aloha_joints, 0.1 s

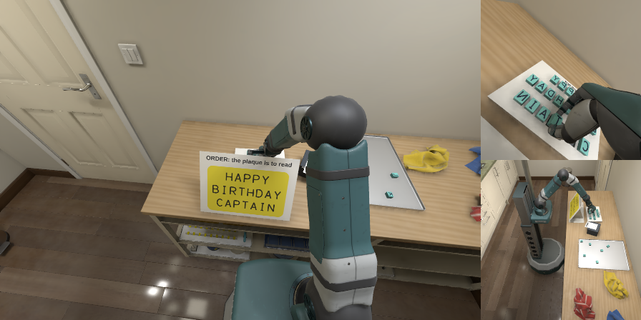R joints -14 37 109 9 12, 576 152 39, -21 8 -97, 98 7 -21, 10, tips 15 28 124, 16 63 126, 7 44 63. Torso joints 620. Base. Camera 16 182 747, 63 7 -77, 12 -99 0
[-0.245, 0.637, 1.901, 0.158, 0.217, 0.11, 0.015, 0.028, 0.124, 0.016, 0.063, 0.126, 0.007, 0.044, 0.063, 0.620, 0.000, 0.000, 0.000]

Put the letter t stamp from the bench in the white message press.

[-0.245, 0.642, 1.902, 0.154, 0.218, 0.00, 0.016, 0.037, 0.122, 0.017, 0.053, 0.123, 0.007, 0.044, 0.063, 0.620, 0.000, 0.000, 0.000]
